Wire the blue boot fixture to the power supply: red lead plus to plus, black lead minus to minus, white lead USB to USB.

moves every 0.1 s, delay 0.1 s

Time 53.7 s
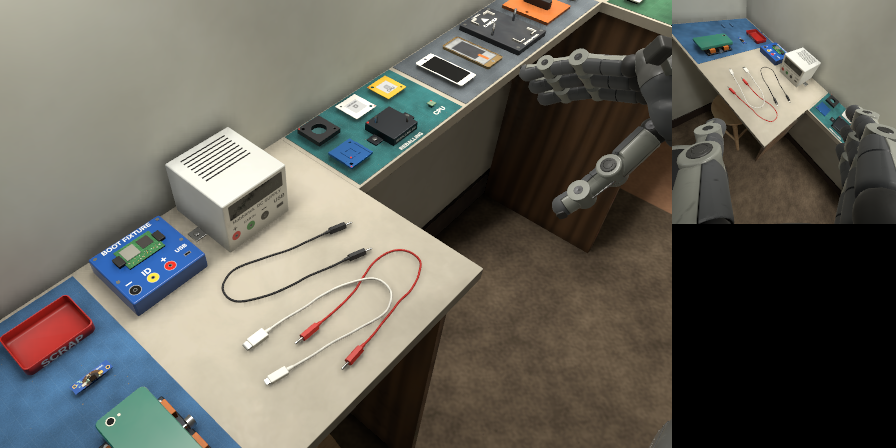C548 R565620396421560515501476597152t500408676i530590678m500590678r470590678e599526305

hold
Ri500503499r500503499
Ri500513494r500513494
Ri500520490r500520490
Ri500528482r500528482
Ri500522485r500522485
Ri500515489r500515489
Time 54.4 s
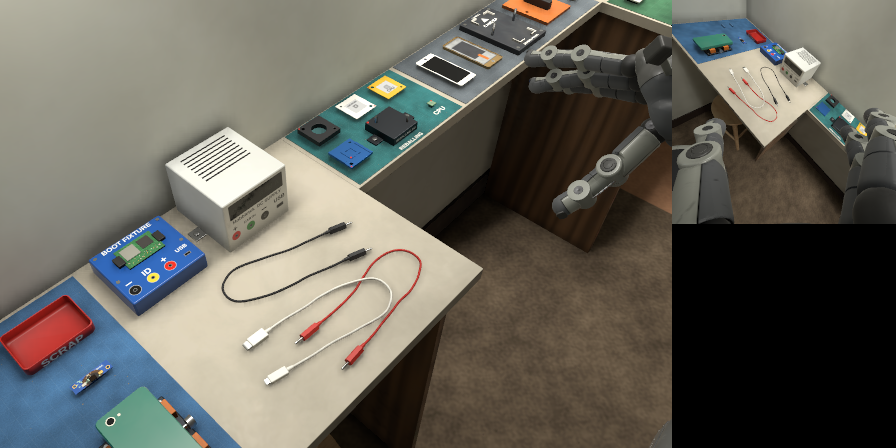C548 R565620396421560516501475597152t500407676i530613666m500590678r470613666e599526305

Ri500508494r500508494
hold
Rt500501500m500499500
R496501503t500509500m500491500
R490503507501501499500t500512500m500488500
R479507513501502499500t500511500m500489500
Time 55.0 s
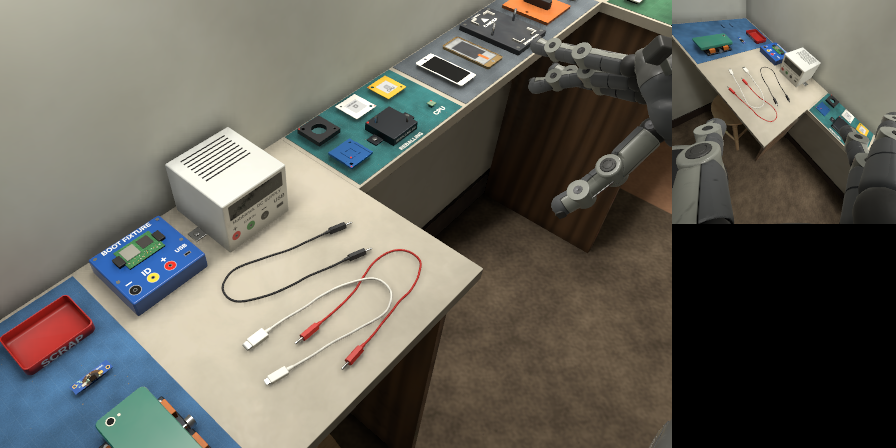C548 R565621397421560516501475597152t500409676i530624658m500588679r470624658e599526305

R467509519501504499500t500509499m500490499
R455512524501506498500t500508499m500489499
R447513525501508498500t500507500m500489500
R442513523500510499500t500507500m500488500
R441513519499511500500t500507500m500488500
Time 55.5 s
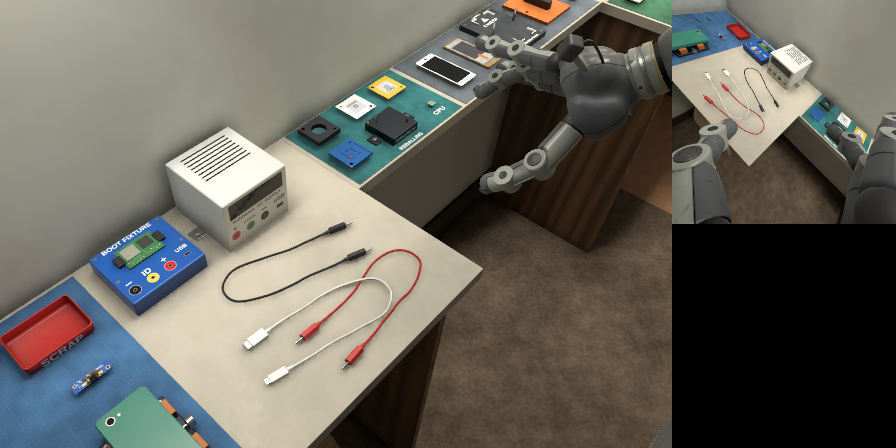C548 R545626408424562522508474596121t500425676i530624658m500569678r470624658e597527311

R441512513499511500500t500507500m500488500
R441512507498512500500t500508500m500488500
R443513501496513500500t500508500m500488500
R446514495495514500500t500509500m500488495
R449514488495514500500t500509499m500488489
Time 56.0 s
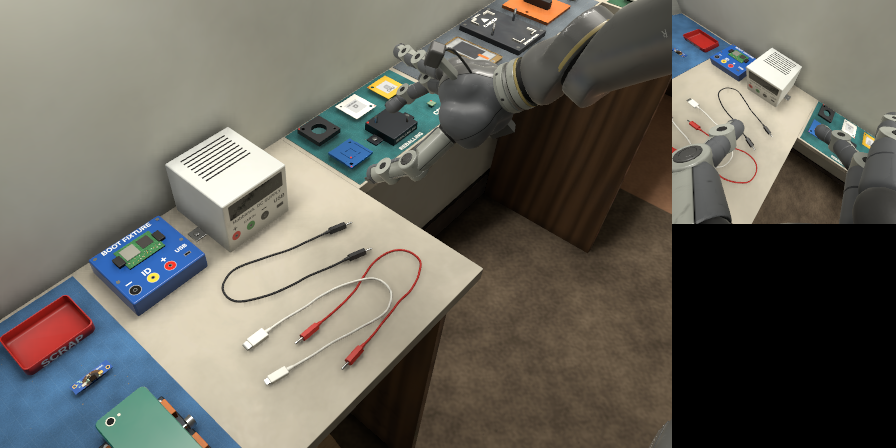C548 R516633415430563533525479594097t500433676i530624658m500553678r470624658e590529318

R451515482494514500500t500510500m500487483
R455516476492514499500t500510500m500489487
R460518471491513498500t500510500m500489492e486503505
R469515473493511498500t500511494m500490498e494504510
R483509481496507498500t500512489m500494499e505504514
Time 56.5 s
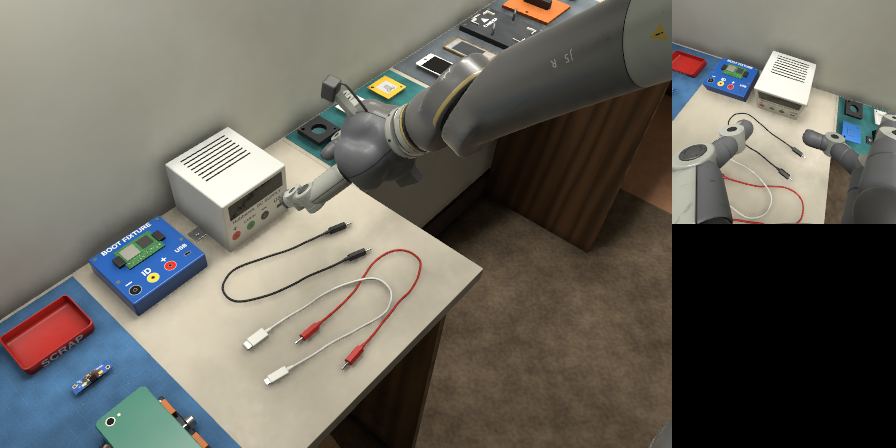C548 R488643404441570541550492586062t500447676i530624658m500532661r470624658e582531321

R492504488498504499500t500512485m500494500e507503512
R494505488497502499500t500513486m500495500e503502507
R492505488497502499500t500510491e498502504
R492505488497503499500t500508496e496502502
R493505488498503499500t500505499e495502502
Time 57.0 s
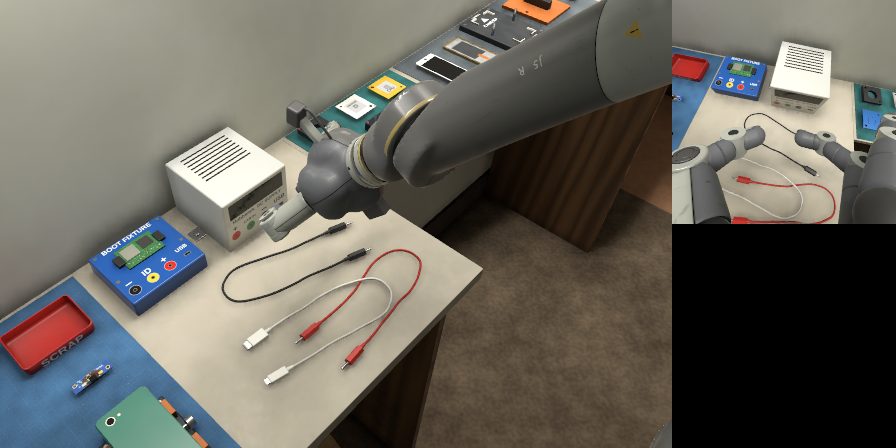C548 R482646396447574542558496581033t500466659i530624658m500523660r470624658e583532326

R493506488498503499500t500505501e494502502
R491508481496505498500e492502502
R488511470494507496500t500505499i500499500m500495498r500499500e489503501
R489511467494507496500t500504500i500501499m500499500r500501499
R493509475496505496500t500503499i500501499m500495498r500501499
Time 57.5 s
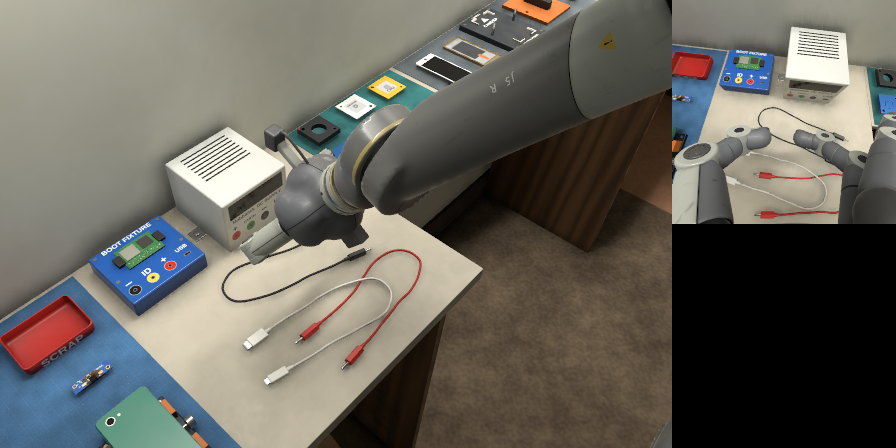C548 R477651386454579541565499576025t500473658i530623658m500521660r470623658e579533327

R497505487t500506497i500499501m500491495r500499501
R499502495499501499500t500501500i500504496m500502501r500504496
R500500499499500500500m500505502
Ri500504496r500504496
Ri500505496r500505496
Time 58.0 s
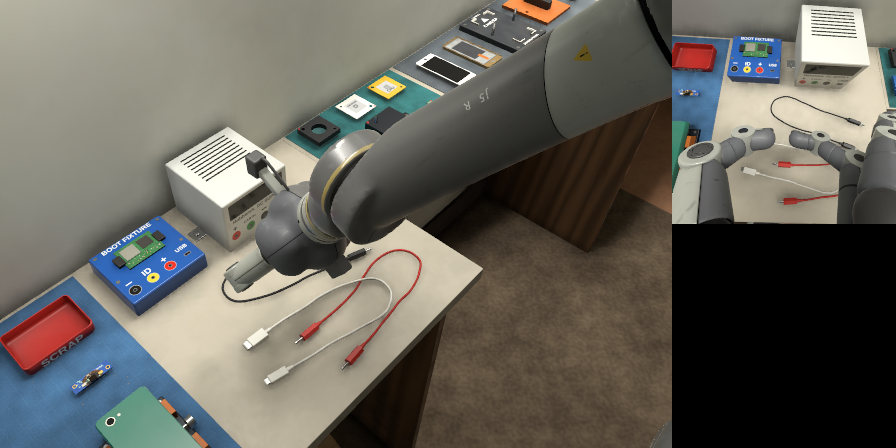C548 R475653378458582540569500572018t500477657i530621660m500518659r470621660e576534327

Ri500503497r500503497
Rt500502500i500503497m500499500r500503497
R500501499499498498500
R501502497499495496500
R503505495499490493500
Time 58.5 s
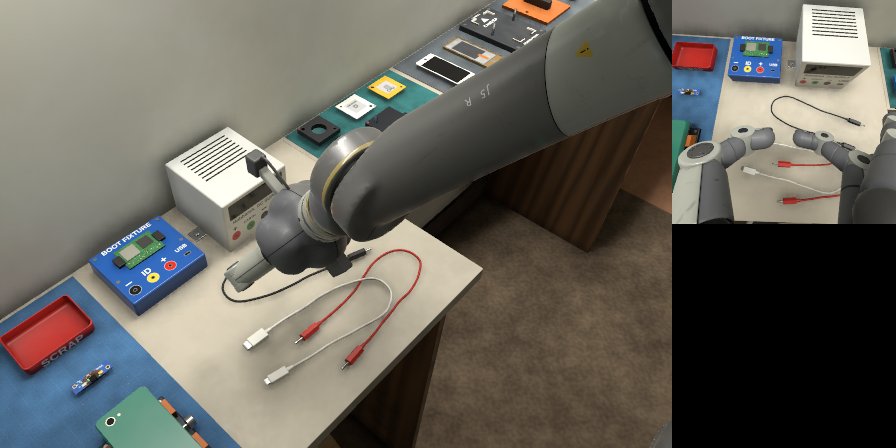C548 R475653378458582539568500573021t500477658i530624657m500521660r470624657e577534328

R504508491498484489500
R505511487499478486500
R506513484500472486500
R507514481502469487500
R507515482504468489500
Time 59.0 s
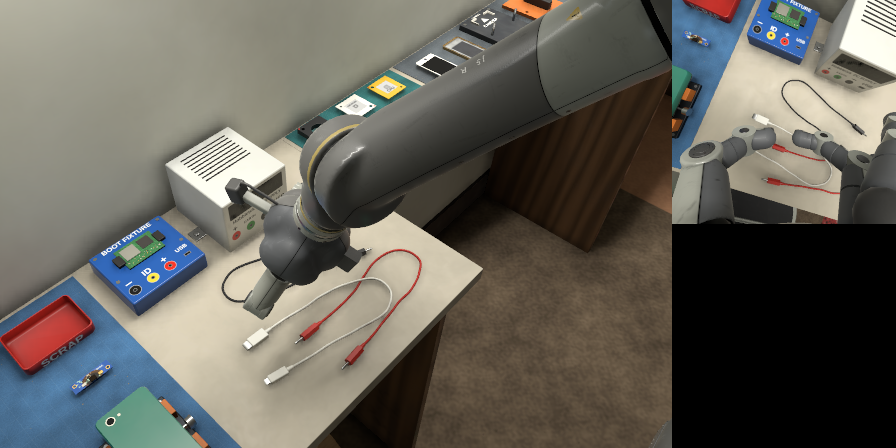C548 R477658372466591525537489592019t500478658i530624657m500520660r470624657e581539340

R507516481504467490500
R507516481503467491500
R507515483500468493500
R507515484497470493500
R506514487494474494500
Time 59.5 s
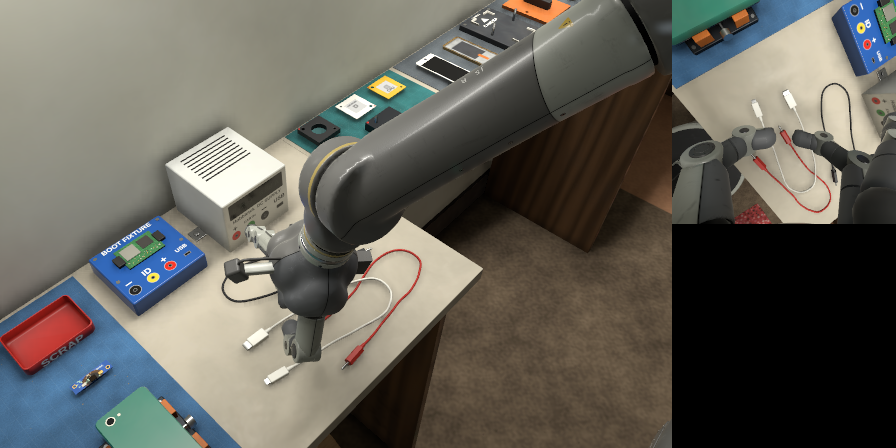C548 R481667361472595511474482595019t500478658i530624657m500520660r470624657e585549355

R504514490493480495500
R502512494495488497500
R501508497497494498500
R500504499
R500502500
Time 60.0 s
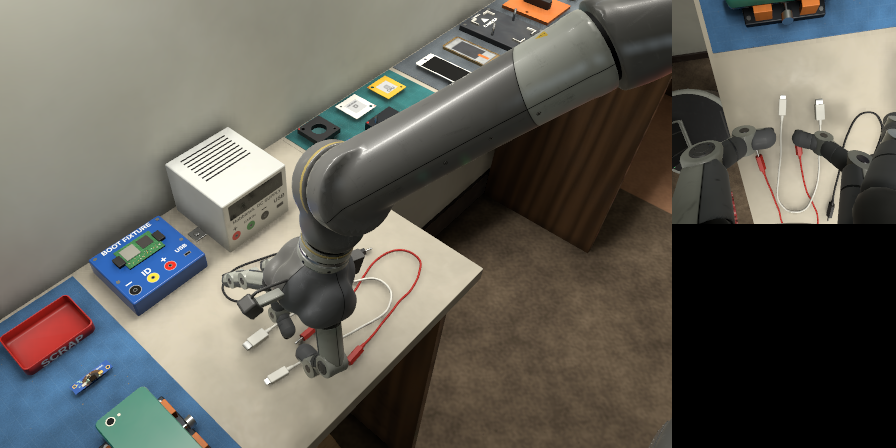C548 R484673356478597494444493582019t500478658i530624657m500520660r470624657e587563369

hold
hold
R500500500
R499505500
R498510499
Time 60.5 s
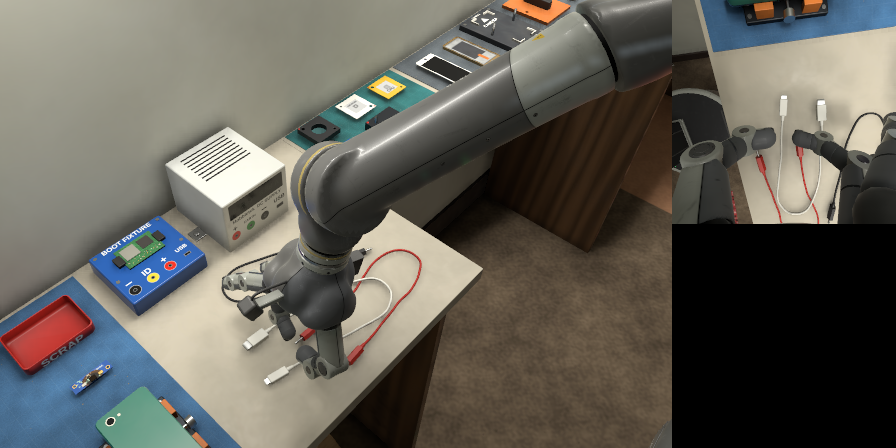C548 R483674356479597494444493582019t500478658i530624657m500520660r470624657e587564369

R497517499500500501500
R496522498500501501500
R497521499
R498516500
R499510500
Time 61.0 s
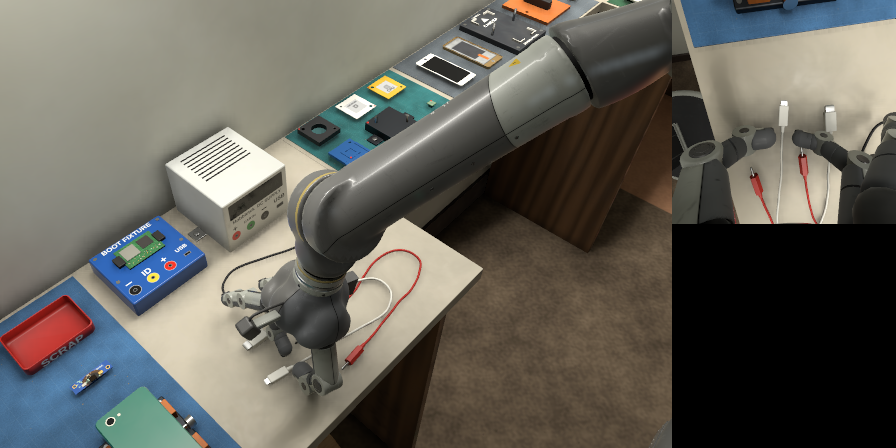C548 R482684356478597494444493583019t500478658i530624657m500520660r470624657e583568372

R500505500
R500503500t500499501
hold
Rt500503501m500495500
hold
Rm500495500
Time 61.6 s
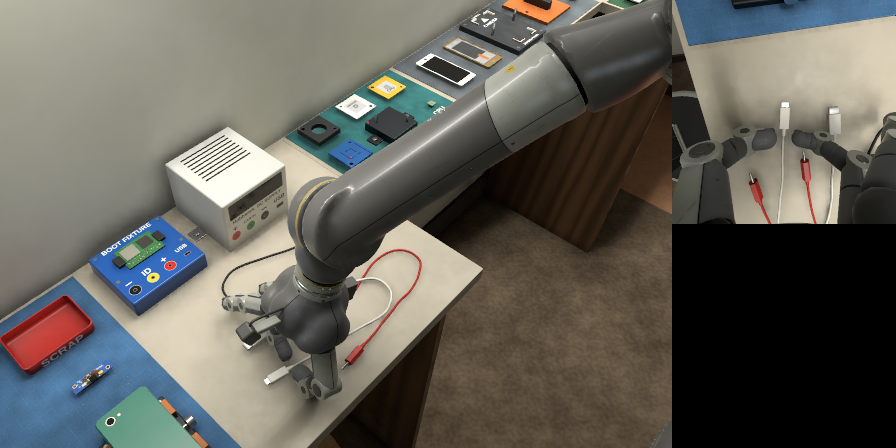C548 R482686355478597493445493583015t500480657i530624657m500518660r470624657e582569372

Rt500503501m500495500
Rm500495500
Rt500502501m500495500
Rt500503501m500495500
Rt500503501m500495500
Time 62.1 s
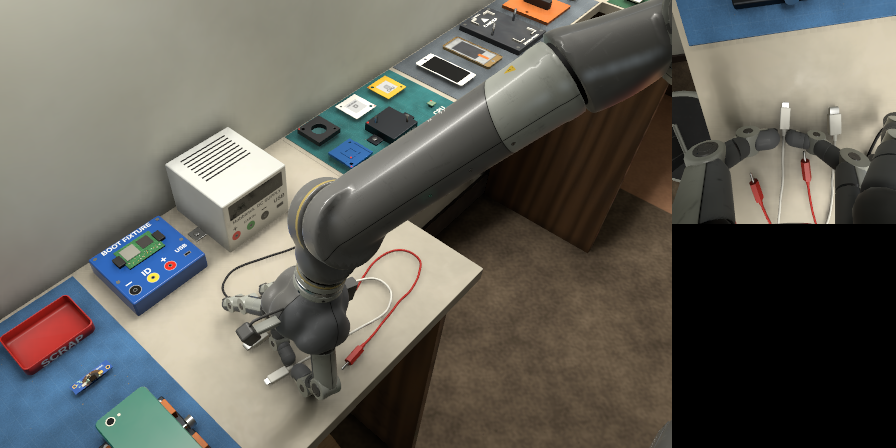C548 R482686355478597493445493583005t500483657i530624657m500511660r470624657e582569372

Rt500503501
Rt500499500m500499499
Rt500501499i500498502m500496497r500498502
Rt500503499i500493506m500493496r500493506
Rt500503499m500493496
Rt500504499i500492506m500492496r500492506
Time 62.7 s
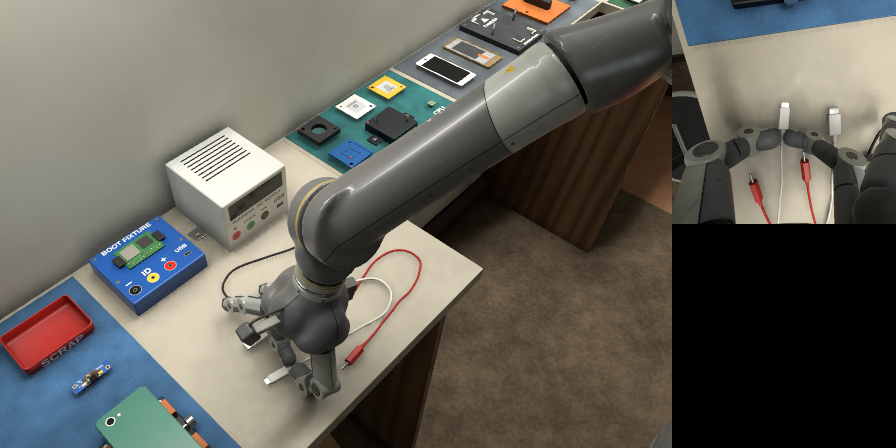C548 R482686355478597493445493583002t500483656i530623659m500509660r470623659e582569372

Ri500492506r500492506
Ri500492506
Ri500492505r500492506
R500502500i500492505
R500501500i500492505
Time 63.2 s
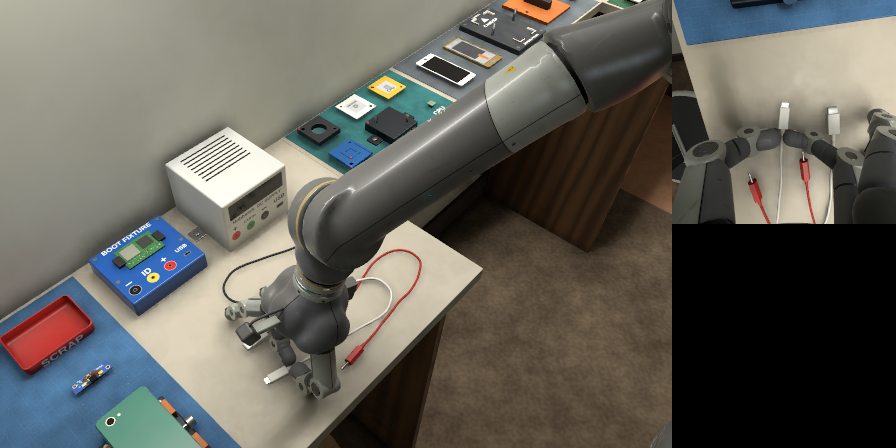C548 R482686356478597494445492583002t500483657i530611668m500509660r470619662e581568372

R500498500i500492505r500492506
R500494499t500505498i500492505
R500489499i500494503m500492496r500492506
R501485500t500505498m500493496r500492505
R501485500t500503499m500496498r500492505
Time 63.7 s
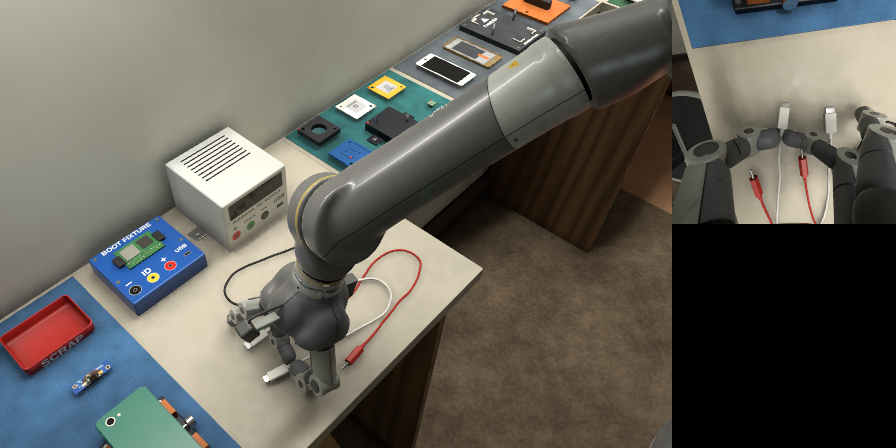C548 R481683356478597494445492583000t500485657i530599675m500505658r470612667e582567371

R500487500t500503499i500498501m500496498r500492505
R499492500t500504499i500497501m500495498r500492505
Rr500493503
Rr500496502
Rt500504498m500494497r500498501
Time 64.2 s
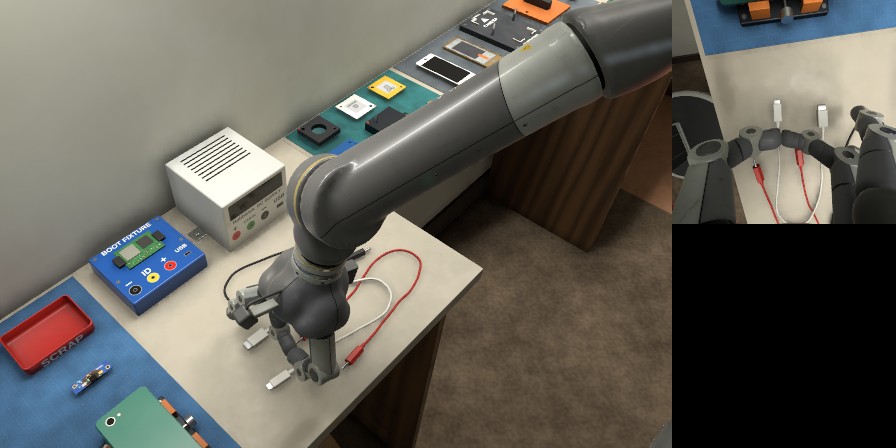C548 R482678356478597494445493583000t500486657i530595676m500505659r470599675e584565370

Rt500501500i500498501m500498500r500495502
Ri500505498m500499500r500501499
Ri500508496r500505497
Rt500499500i500513493m500503500r500512494
Rt500495500i500517490m500509500r500518489
Rt500492501i500519487m500514501r500519488
Rt500492500i500516489r500516489
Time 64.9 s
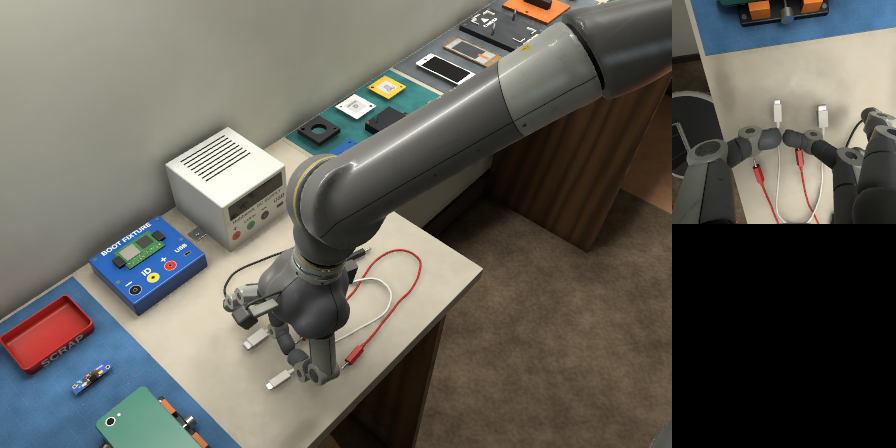C548 R482678356478597494445493583000t500485658i530606670m500508660r470607670e584565370

Rt500495500i500512490m500508500r500511491
Rm500503500
Rr500503497
Ri500503497r500505496
R501503499500499500500i500503497
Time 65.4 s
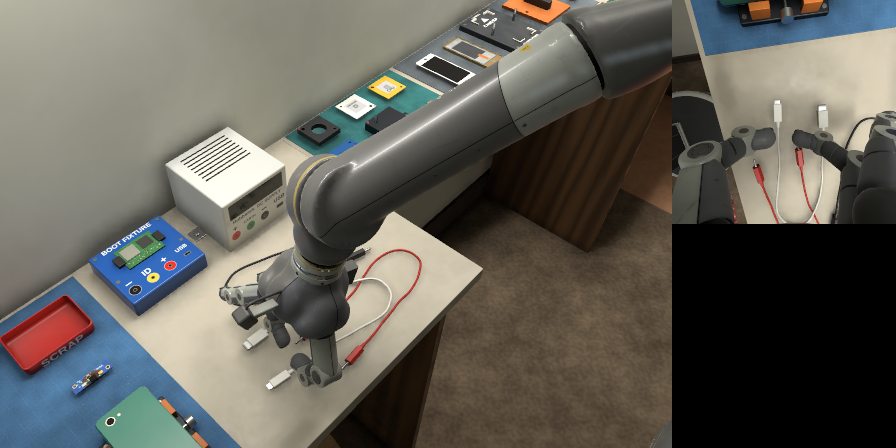C548 R482678356478597494445493583019t500478658i530620661m500520660r470621660e584565370

R501507498500497500500i500503497r500503497
R501513498500495500500
R501517498500495500500i500503497
R501516498500497500500i500506494
R500512499
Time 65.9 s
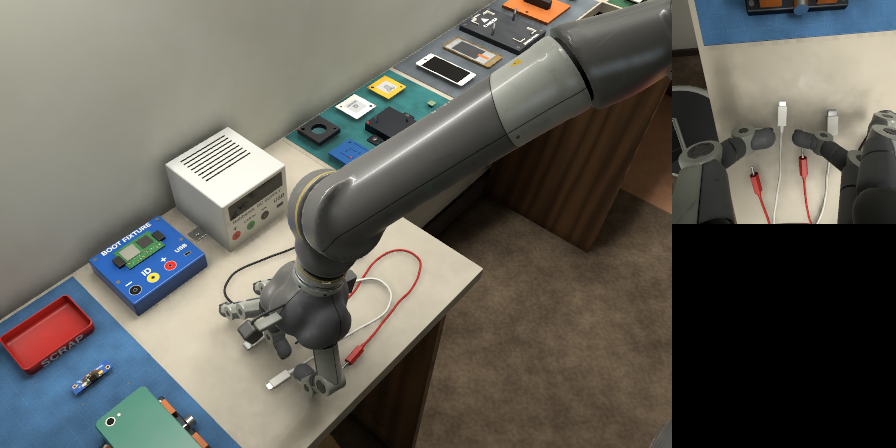C548 R482684355478597492439493579019t500477658i530618663m500520660r470625657e583569373

R500507499
R500504500500500500500
hold
Rt500502502m500496500
Rt500503502m500495500
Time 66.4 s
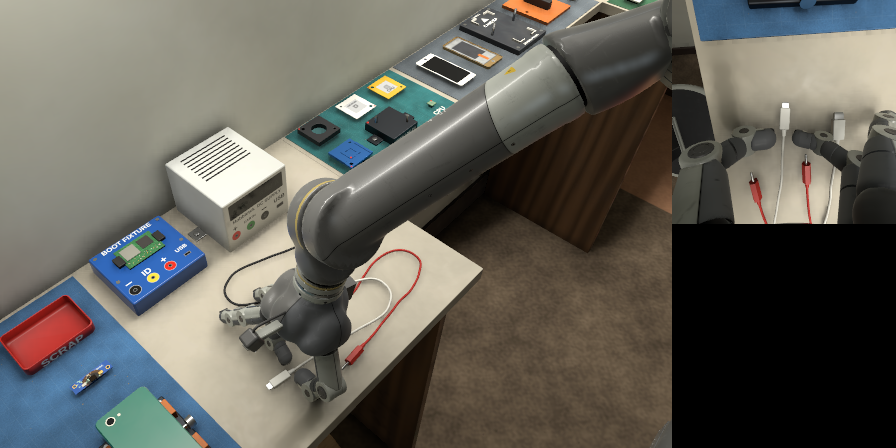C548 R482686354479597492439493579018t500478656i530619662m500520660r470625657e582571374

Rm500495500
Rt500503501m500495500
Rt500503501m500495500
Rm500495500
Rt500503501m500495500
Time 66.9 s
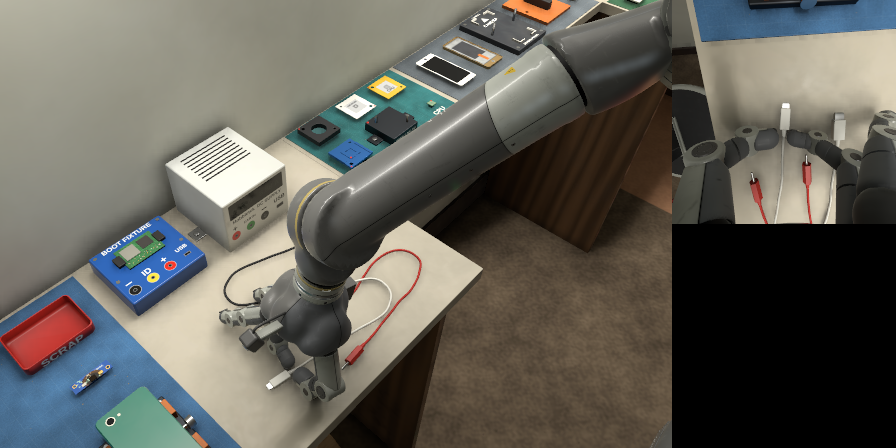C548 R482686354479597492439493579007t500482657i530619662m500513660r470625657e582571373

Rt500503501m500495500
Rt500499501m500498499r500499501
Rt500501499i500503497m500495497r500496504
Rt500503498i500499501m500493495r500493506
Ri500495504r500493506
Rt500504499i500494504m500492496r500492506
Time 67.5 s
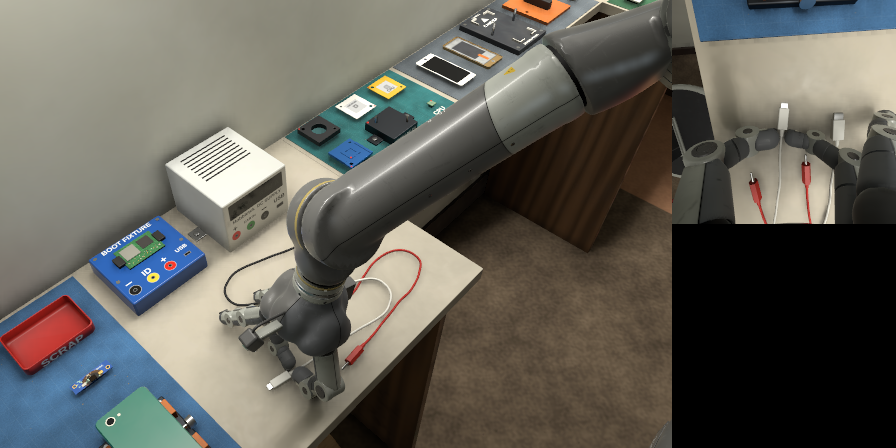C548 R482686354479597492439493579005t500482657i530617664m500511660r470622660e582570373

Ri500494505
Ri500494504r500492506
Rt500505499i500492505r500492506
hold
hold
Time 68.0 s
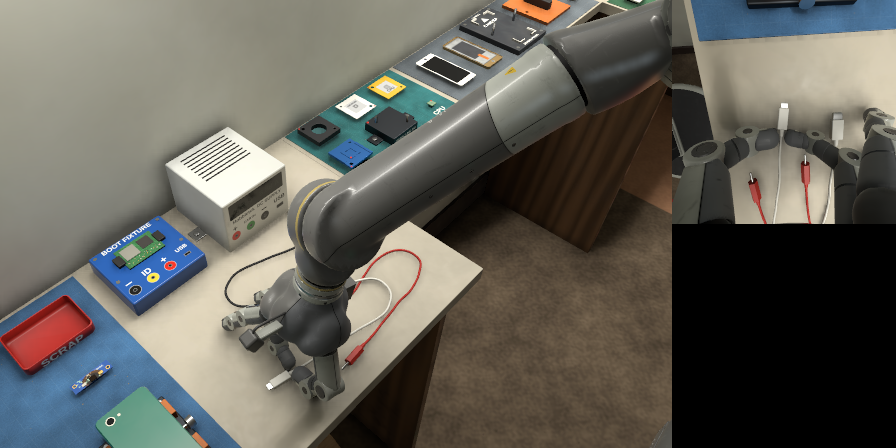C548 R482686354478597493439492579005t500482657i530608670m500511660r470619661e582570373

Ri500495502r500492506
R500502501
Ri500496502
R501502500i500494503m500491495r500492506
hold
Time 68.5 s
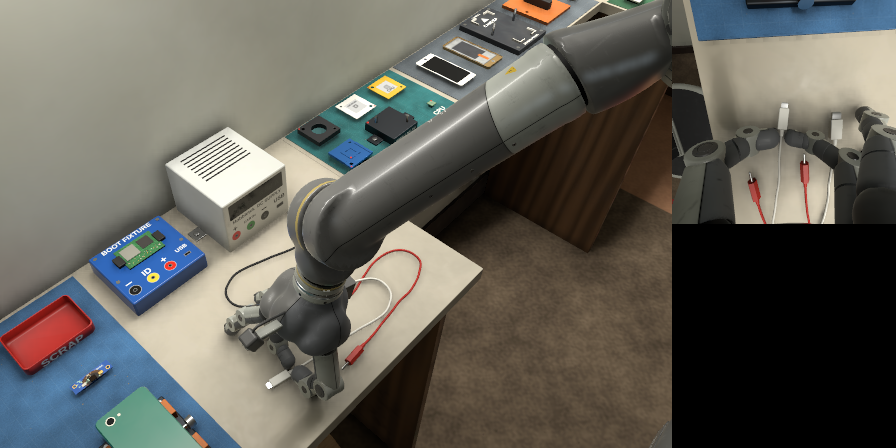C548 R482686354478597493439492579005t500482657i530600674m500511660r470618663e582570373

hold
hold
R501502500t500506497m500490494r500492506
R501501500t500507496m500488493
hold
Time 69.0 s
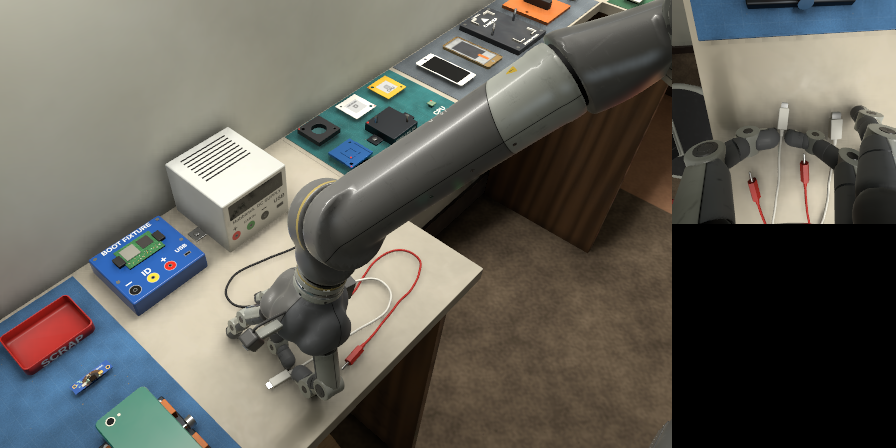C548 R482685354478597493439492579005t500482658i530595676m500511660r470617663e582570373

Rt500508496i500499500
hold
hold
hold
Rt500507497i500503499m500489494r500494505
Rt500503498i500514493m500496497r500499500
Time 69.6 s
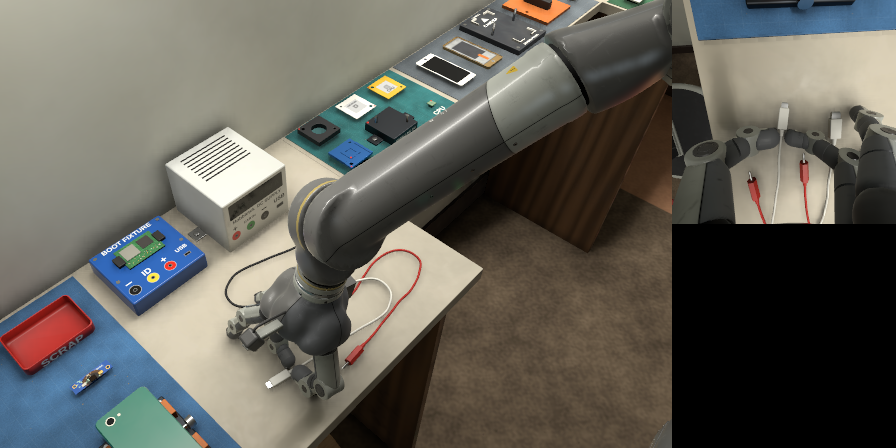C548 R482685355478597493439491578005t500483658i530594676m500511660r470617664e582570373

Rt500500499i500521487m500504499r500506495
Rt500498500i500524484m500506500r500508493
Ri500518487m500507500r500508493
Rt500497501i500512491m500505500
Rt500497501m500502500r500501499
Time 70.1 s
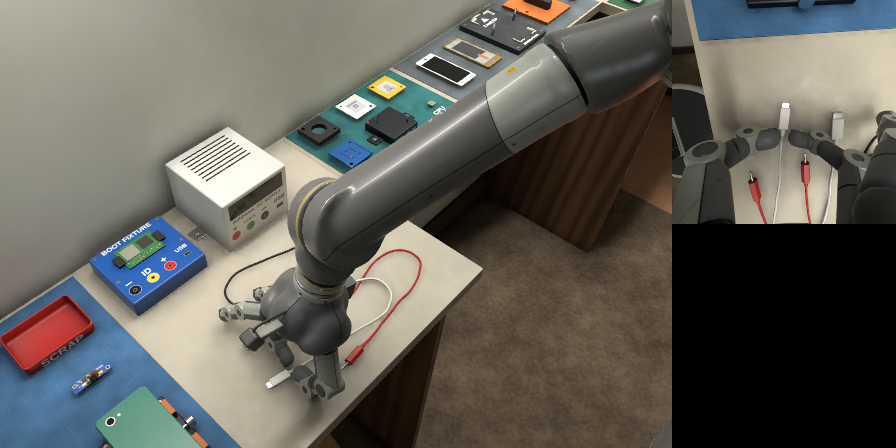C548 R482686354478597492439493579011t500482657i530621660m500516660r470625657e582570373

Rt500497501
hold
R500499501
R501500502t500498502
R501502501t500499501
R500503500t500500501
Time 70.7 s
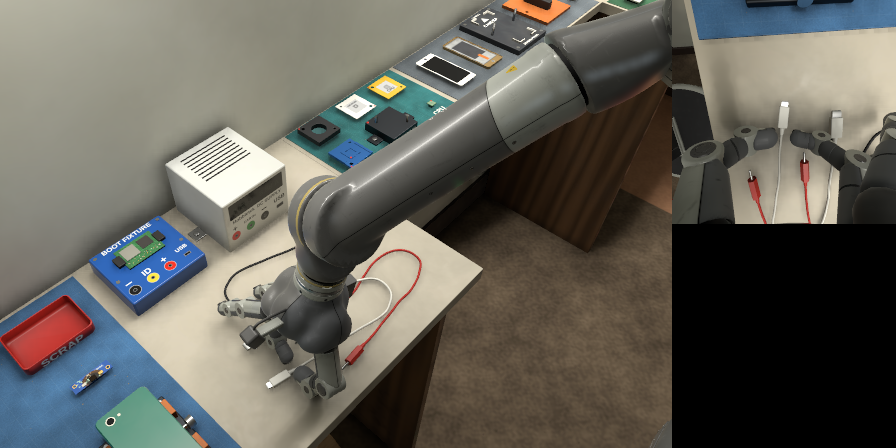C548 R482685355478597492439493579014t500480658i530625657m500518660r470625657e583570373

hold
Rt500500501
Rt500503501m500496500
Rt500504501m500495500
Rm500495500
R500502501t500504501m500495500
Rm500495500
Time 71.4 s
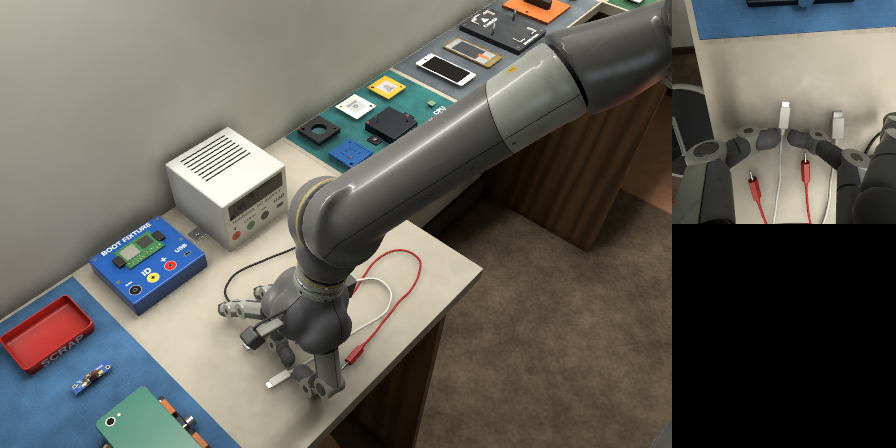C548 R482686355479597492439493579007t500483657i530625657m500514660r470625657e582571374

Rt500503501m500495500
Rt500503501m500496500
Rt500504500m500497500
Rt500499500m500498499
Rt500501499i500497503m500495497r500496503
Rt500502498i500493506m500492495r500493506
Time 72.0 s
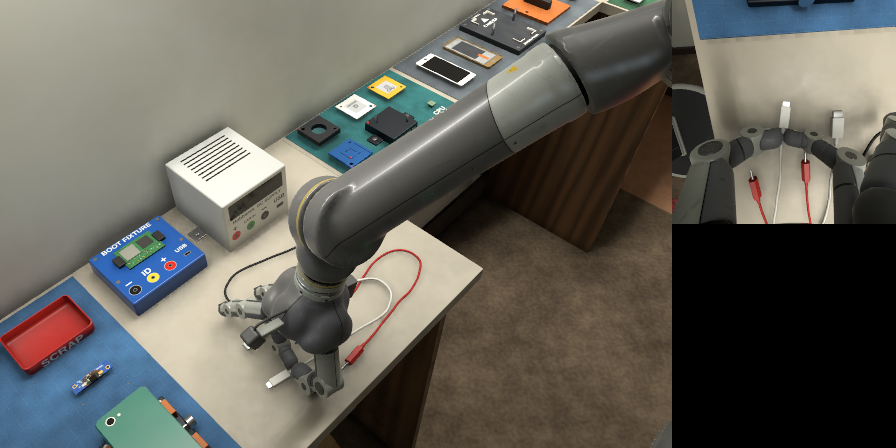C548 R482686355479597492439493579000t500487658i530625657m500509661r470625657e583570374

Rt500504498r500493506
Ri500492506m500492495r500492506
Ri500492506r500492506
R500501500i500492506r500492506
R500500500i500492505r500492506
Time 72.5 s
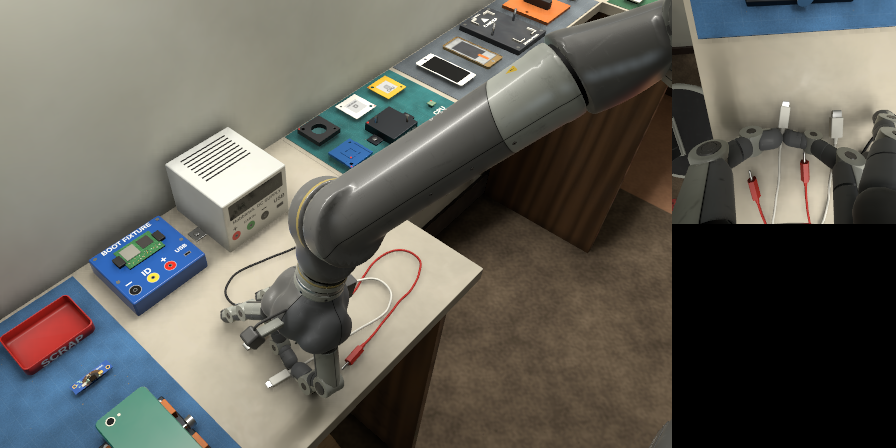C548 R482686355478597492439493579000t500486657i530615665m500508660r470619662e583570373

R500496500i500492505
R500492499i500492505r500492506
R500487499i500492505m500493496r500492505
R500484500t500503499m500495498r500492505
R500485501t500502499i500499500m500496498r500493504
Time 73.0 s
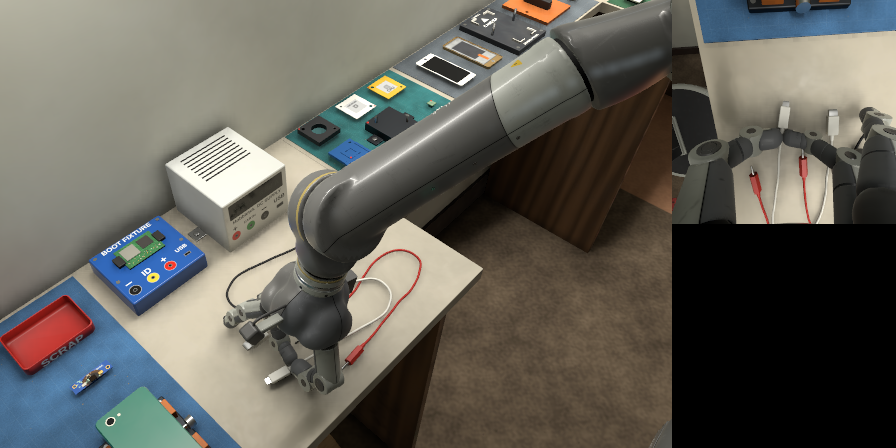C548 R482683355478597492439493579000t500486658i530605672m500508660r470611667e584569373

R500489500i500503498
R500495500i500504497r500499500
Ri500504497r500501499
hold
Ri500503498r500503499
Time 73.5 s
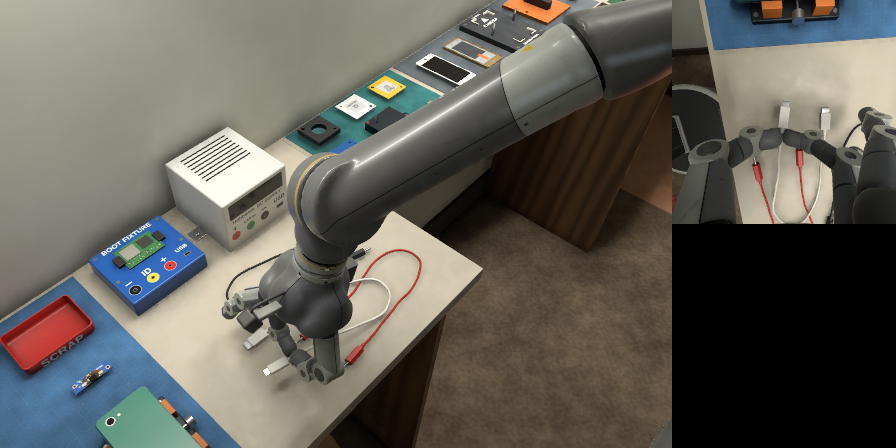C548 R482677355478597492439493579000t500486658i530604672m500508660r470604671e585567371

hold
hold
R498499502503497501500
R495497505507494503500
R491495509512490505500
R487494515517485506500
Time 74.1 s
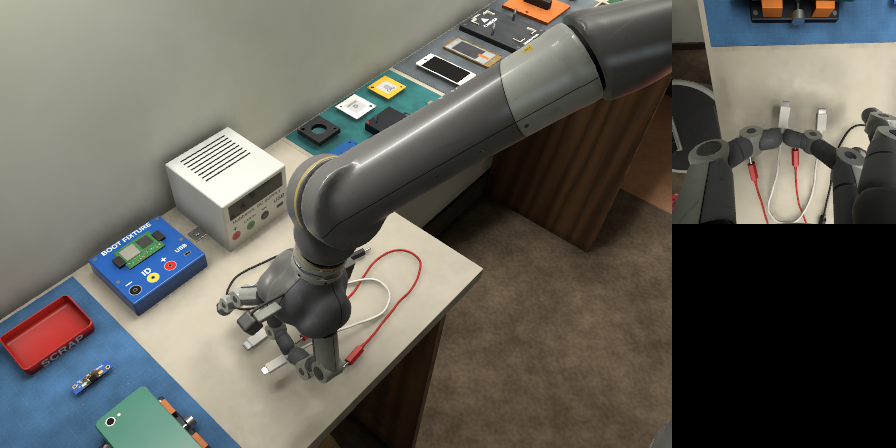C548 R481677356477597496435488575000t500486658i530607670m500508660r470607670e585566371

R483493519521481506500t500503499r500500499
R480492522525478505500i500499501m500495497r500499500
R478491523527477503500t500504498i500496503m500494497r500497502
R478491524527477502500i500493504m500493496r500493504
R478491525527477500500i500492504m500492496r500492504e486499496
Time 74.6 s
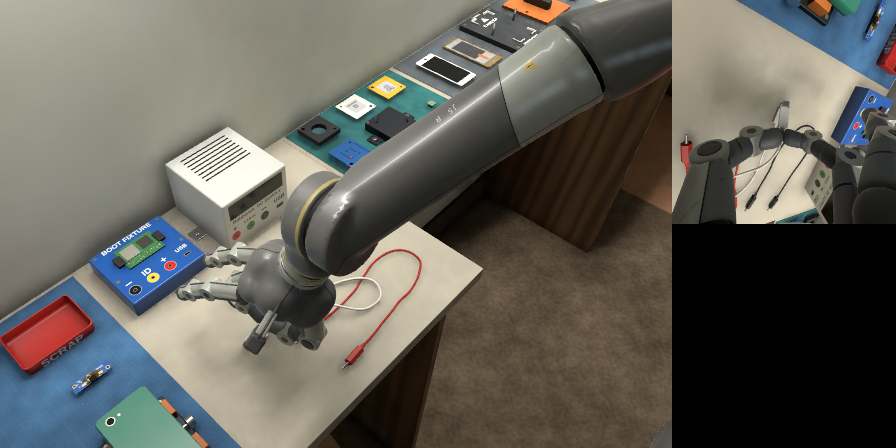C548 R471673367465591523417458536000t500486658i530606671m500508660r470606670e580561366

R478491524528478499500t500505497i500494503m500491495r500494503e485503498
R478492524530480498500i500495503r500495502e482504498
R478492524531481497500i500496502r500496502e480505498
R479492524532484496500e477508499
R480493523533486497500e475512500
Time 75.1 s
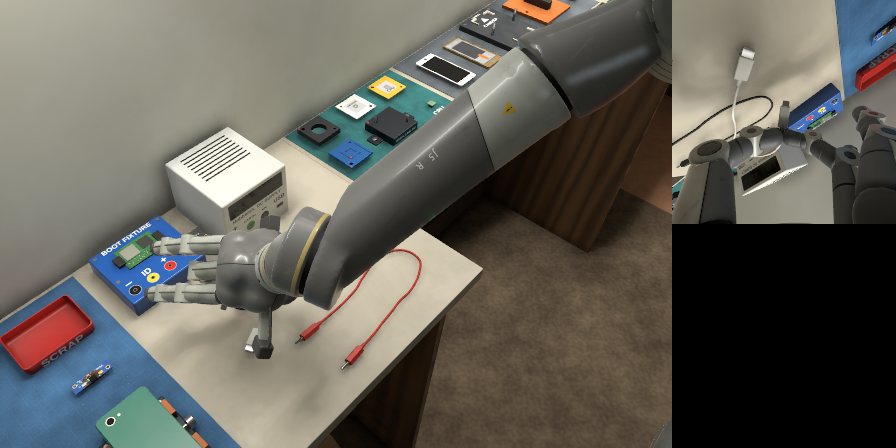C548 R459668381452572551412458476000t500486658i530597676m500508660r470597675e571562365

R481494521533488497500e472516500
R482495519533491497500e470519501
R483497518529494498500e470522501
R484499516523496498500e475522502
R486502515515498499500
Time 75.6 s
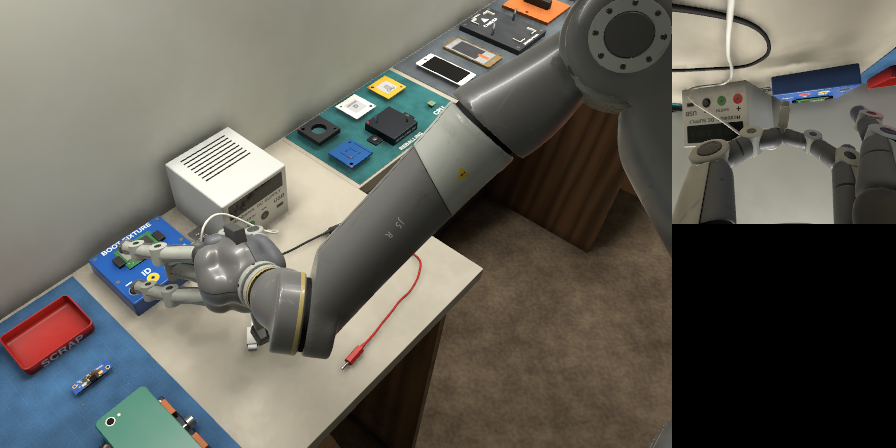C548 R448664393444539573419489443000t500486658i530595676m500508660r470595676e557571365

R487504513508499500500i500499500m500493496r500499500
R489504511504500500500
R491504509t500503499i500503499m500496498r500502499
R494503506i500507497r500507497
R496502504i500509496r500509496
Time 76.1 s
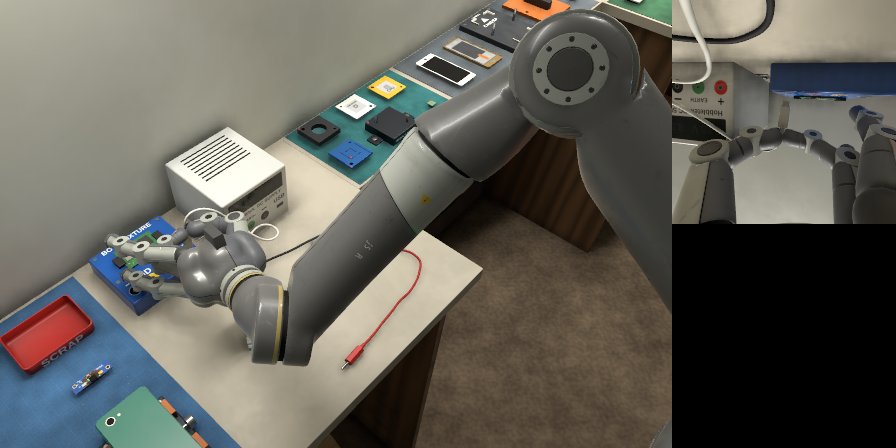C548 R441666400443528577420500440000t500486658i530595676m500508661r470595676e550578366

Ri500508496r500509496
hold
Rt500503498i500504497m500495497r500504498
hold
hold
